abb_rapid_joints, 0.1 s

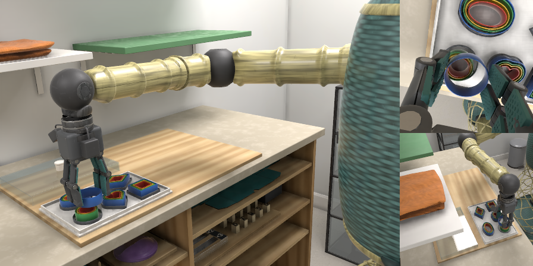R joints 87 2 94 85 -93 -94 -81, 680 268 79, -1 -1 -100, -26 -96 1, 56. Torso joints 562. Camera 47 834 469, 49 -82 -31, -86 -50 -4
MoveAbsJ [87.0,1.9,93.7,85.5,-93.0,-93.9,-81.4], vmax, fine, tool0;
g_MoveTo 55.8;
Set_torso [562.1];

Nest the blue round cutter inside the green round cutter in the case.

MoveAbsJ [86.5,0.6,93.6,84.2,-93.7,-93.4,-81.3], vmax, fine, tool0;
g_MoveTo 52.1;
Set_torso [563.7];
